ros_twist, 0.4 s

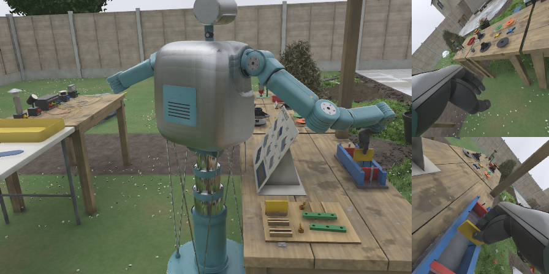R 380 -563 109, 3 0 -100, 84 54 2, 1, tips 15 39 125, 21 55 126, 4 56 125. L 302 479 268, -1 1 -100, -100 0 1, 24, tips 15 -27 124, 21 -66 125, 4 -66 125. Base. Camera -1071 -901 655, 72 61 -32, 63 -77 -4

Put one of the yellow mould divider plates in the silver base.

right_twist: {linear: {x: 0.000, y: 0.000, z: -0.015}, angular: {x: 0.00, y: 0.00, z: 0.00}}
right_gripper: {position: 0.000}
right_thumb: {thumb_x: 0.000, thumb_y: 0.000, thumb_z: 0.000}
right_index: {index_x: 0.000, index_y: 0.000, index_z: 0.000}
right_middle: {middle_x: 0.000, middle_y: 0.000, middle_z: 0.000}
left_twist: {linear: {x: 0.000, y: 0.000, z: 0.000}, angular: {x: 0.00, y: 0.00, z: 0.00}}
left_gripper: {position: 0.025}
left_thumb: {thumb_x: 0.000, thumb_y: 0.000, thumb_z: 0.000}
left_index: {index_x: 0.000, index_y: 0.000, index_z: 0.000}
left_middle: {middle_x: 0.000, middle_y: 0.000, middle_z: 0.000}
cmd_vel: {linear: {x: 0.000, y: 0.000}, angular: {z: 0.000}}
